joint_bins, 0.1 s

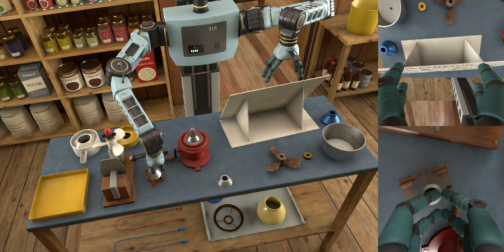R joints 88 34 -115 62 -74 83 17, 518 -284 870, -28 -4 -96, -95 -11 28, 0, tips 18 -8 130, 19 8 131, -19 6 130, -19 -5 130. L joints 124 67 -102 119 -69 101 -37, 387 257 1131, 0 0 -100, 0 -100 0, 112, tips 19 66 131, 19 -66 131, -19 -66 131, -19 66 131. Torso joints 727. Base. Camera 1286 -191 1783, -73 5 -68, 14 99 -8

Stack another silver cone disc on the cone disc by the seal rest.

128 128 128 128 128 128 128 0 128 128 128 128 128 128 128 128 128 128 128 128 128 128 128 128 128 128 128 255 128 128 128 128 128 128 128 128 128 128 128 128 128 128 128 128
